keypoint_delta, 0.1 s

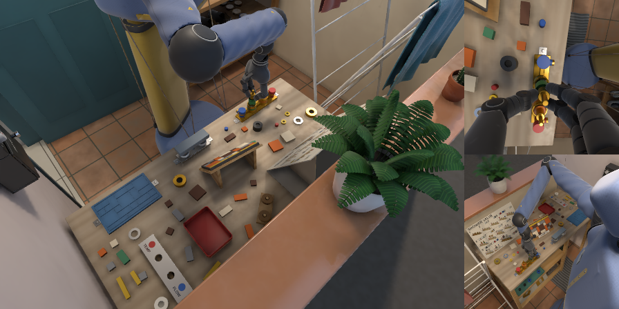R 98 896 901, -5 100 6, -67 -8 74, 9, tips 0 -17 176, 15 17 178, -15 14 177. Base. Camera 1009, 0 84 55, 100 -1 0

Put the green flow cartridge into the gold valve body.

R500505501494498506506500493t500509496i500491497m500494498 B500500500
